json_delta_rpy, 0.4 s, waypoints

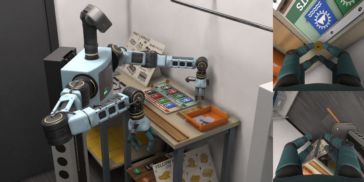R 364 -298 191, 17 0 -98, -98 0 -17, 30, tips 19 -23 131, 19 23 131, -19 23 131, -19 -23 131. L 529 489 29, 0 0 -100, -3 100 0, 17, tips 19 16 131, 19 -17 131, -19 -5 127, -19 6 126. Base. Camera 636 -1457 1018, -22 87 -44, 97 24 -2

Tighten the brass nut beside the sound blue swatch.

{"right": {"position": {"x": 0.3, "y": -0.8, "z": -0.2}, "rotation": {"roll": 0.2, "pitch": 0.0, "yaw": 0.0}, "grip": 0.28, "thumb": {"thumb_x": 0.0, "thumb_y": 0.1, "thumb_z": 0.0}, "index": {"index_x": 0.0, "index_y": 0.7, "index_z": 0.5}, "middle": {"middle_x": 0.0, "middle_y": 0.0, "middle_z": -0.1}, "ring": {"ring_x": 0.0, "ring_y": -0.6, "ring_z": -0.7}}, "left": {"position": {"x": -10.2, "y": -16.9, "z": 0.0}, "rotation": {"roll": 0.3, "pitch": 0.0, "yaw": -64.6}, "grip": 0.03, "thumb": {"thumb_x": -0.2, "thumb_y": -16.9, "thumb_z": -6.9}, "index": {"index_x": 0.0, "index_y": 23.5, "index_z": -10.5}, "middle": {"middle_x": 0.0, "middle_y": 11.2, "middle_z": -6.0}, "ring": {"ring_x": 0.0, "ring_y": -11.3, "ring_z": -6.0}}, "base": {"forward": 0.2, "left": 0.2, "turn_left": 0.0}}
